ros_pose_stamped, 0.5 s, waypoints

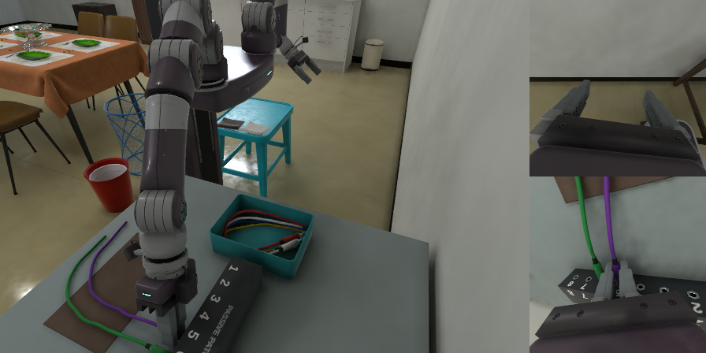R 303 -730 29, 16 -35 -92, 0 94 -35, 12. L 210 462 100, 79 -4 -62, -14 -98 -11, 94. Base. Camera 550 -913 559, -31 74 -59, 92 39 0
right_pose: {position: {x: 0.3032, y: -0.7305, z: 0.0292}, orientation: {x: -0.016, y: 0.981, z: -0.178, w: 0.078}}
right_gripper: {position: 0.0123}
left_pose: {position: {x: 0.2096, y: 0.4624, z: 0.1002}, orientation: {x: -0.895, y: 0.087, z: -0.438, w: 0.018}}
left_gripper: {position: 0.0940}
base: {forward: 0.0000, left: 0.0000, turn_left: 0.000}

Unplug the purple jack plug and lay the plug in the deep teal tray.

right_pose: {position: {x: 0.2590, y: -0.7289, z: 0.0548}, orientation: {x: -0.016, y: 0.981, z: -0.177, w: 0.077}}
right_gripper: {position: 0.0004}
left_pose: {position: {x: 0.2067, y: 0.4622, z: 0.1011}, orientation: {x: -0.894, y: 0.087, z: -0.439, w: 0.018}}
base: {forward: -0.0003, left: -0.0001, turn_left: -0.003}
